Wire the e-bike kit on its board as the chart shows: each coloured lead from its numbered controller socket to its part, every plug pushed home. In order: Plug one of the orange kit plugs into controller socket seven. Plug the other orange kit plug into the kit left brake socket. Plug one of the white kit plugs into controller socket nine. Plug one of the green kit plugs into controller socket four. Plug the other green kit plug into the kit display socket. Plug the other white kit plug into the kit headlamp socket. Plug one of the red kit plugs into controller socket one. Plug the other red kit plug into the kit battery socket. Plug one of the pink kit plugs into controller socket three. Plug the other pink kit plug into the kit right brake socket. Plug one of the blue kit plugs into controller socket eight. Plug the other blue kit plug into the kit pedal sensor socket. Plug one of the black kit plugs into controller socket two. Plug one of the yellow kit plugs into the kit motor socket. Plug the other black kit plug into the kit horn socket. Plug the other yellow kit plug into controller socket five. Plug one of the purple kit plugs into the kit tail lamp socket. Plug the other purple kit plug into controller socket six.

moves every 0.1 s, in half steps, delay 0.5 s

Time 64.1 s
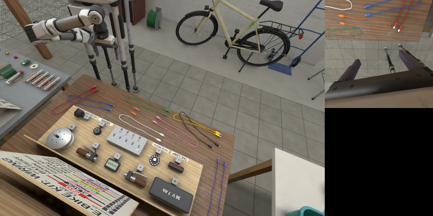C556 R431646438501600500401500517110e346620440

hold
R500496500
R500484500e500484500
R500466500e500466500
R500450500e500452500
R500442500e502448500
R500444500e502448500
R500450500e500450500
R500452500e500452500
R500454500e500452500
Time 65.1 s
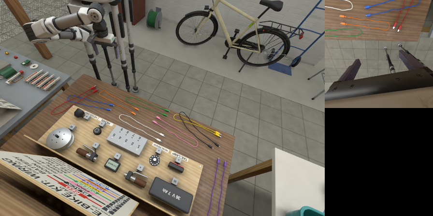C556 R431641438501600500401501517110e346614440

R500454500e500452500
R500462500e498456500
R500474500e498468500
hold
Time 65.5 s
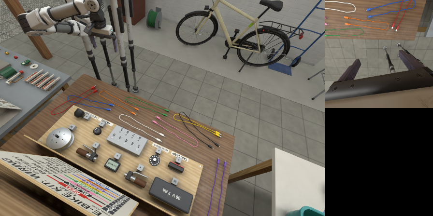C556 R431630438501600500401500517110e347604440

hold
hold
hold
hold
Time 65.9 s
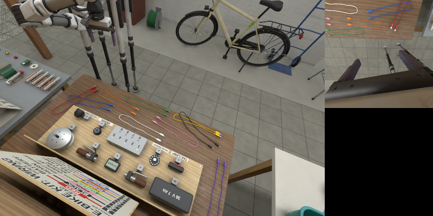C556 R431621438501600500401500517110e346595440

R514492483504508501460
R531482462508516500460
R548474441515532495460
R559474429520546492500
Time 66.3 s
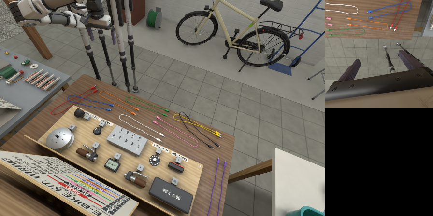C556 R431621438501600500401500517110e346595440

R562486424523554489500
R562506426521554486500
R549540437520554484500
R538568451518554484500
